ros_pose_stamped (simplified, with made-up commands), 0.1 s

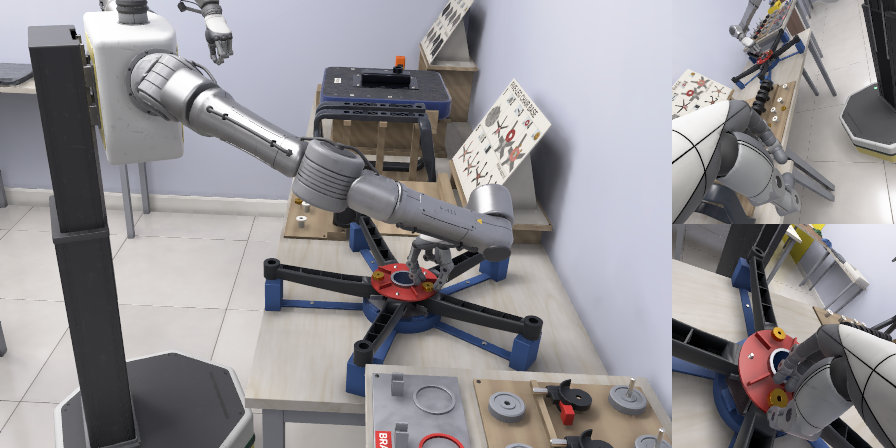R 543 -508 882, 2 2 -100, -45 89 0, 26, tips 15 30 134, 26 72 135, 6 72 135, -11 45 69. L 366 578 1093, 0 0 -100, -17 99 0, 4, tips 17 -36 122, 19 -66 124, 7 -47 80, -11 -43 71. Base. Camera -117 -1516 1620, 36 81 -46, 92 -38 4
right_pose: {position: {x: 0.5428, y: -0.5082, z: 0.8818}, orientation: {x: -0.229, y: 0.973, z: 0.005, w: 0.012}}
right_gripper: {position: 0.0264}
right_thumb: {thumb_x: 0.0152, thumb_y: 0.0296, thumb_z: 0.1336}
right_index: {index_x: 0.0257, index_y: 0.0721, index_z: 0.1353}
right_middle: {middle_x: 0.0062, middle_y: 0.0723, middle_z: 0.1351}
right_ring: {ring_x: -0.0107, ring_y: 0.0445, ring_z: 0.0690}
left_pose: {position: {x: 0.3658, y: 0.5784, z: 1.0926}, orientation: {x: 0.085, y: -0.996, z: -0.001, w: 0.000}}
left_gripper: {position: 0.0039}
left_thumb: {thumb_x: 0.0173, thumb_y: -0.0361, thumb_z: 0.1223}
left_index: {index_x: 0.0186, index_y: -0.0657, index_z: 0.1237}
left_middle: {middle_x: 0.0072, middle_y: -0.0469, middle_z: 0.0800}
left_ring: {ring_x: -0.0108, ring_y: -0.0431, ring_z: 0.0713}
base: {forward: 0.0000, left: 0.0000, turn_left: 0.000}

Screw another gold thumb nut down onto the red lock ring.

right_pose: {position: {x: 0.5446, y: -0.5073, z: 0.8829}, orientation: {x: -0.458, y: 0.889, z: 0.000, w: 0.000}}
right_gripper: {position: 0.0266}
right_thumb: {thumb_x: 0.0155, thumb_y: 0.0298, thumb_z: 0.1334}
right_index: {index_x: 0.0259, index_y: 0.0724, index_z: 0.1353}
right_middle: {middle_x: 0.0063, middle_y: 0.0719, middle_z: 0.1350}
right_ring: {ring_x: -0.0103, ring_y: 0.0432, ring_z: 0.0710}
left_pose: {position: {x: 0.3656, y: 0.5787, z: 1.0925}, orientation: {x: 0.085, y: -0.996, z: 0.001, w: 0.000}}
left_gripper: {position: 0.0036}
left_thumb: {thumb_x: 0.0171, thumb_y: -0.0360, thumb_z: 0.1223}
left_index: {index_x: 0.0183, index_y: -0.0653, index_z: 0.1236}
left_middle: {middle_x: 0.0071, middle_y: -0.0470, middle_z: 0.0803}
left_ring: {ring_x: -0.0108, ring_y: -0.0433, ring_z: 0.0710}
base: {forward: -0.0001, left: 0.0000, turn_left: 0.000}
